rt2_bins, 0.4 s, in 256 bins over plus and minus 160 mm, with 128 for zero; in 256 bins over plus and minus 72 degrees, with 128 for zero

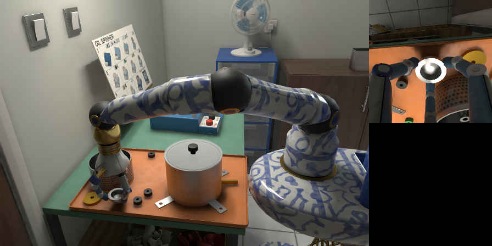R 608 164 44, 0 0 -100, 82 -57 0, 47, tips 0 -31 147, 28 16 146, -28 16 146. Base. Camera 274 780 594, 18 -88 -44, -98 -18 -4

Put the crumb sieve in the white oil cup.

0 118 98 192 128 128 130 197 128 128 128 128 128 128 128 128 128 128 128 128
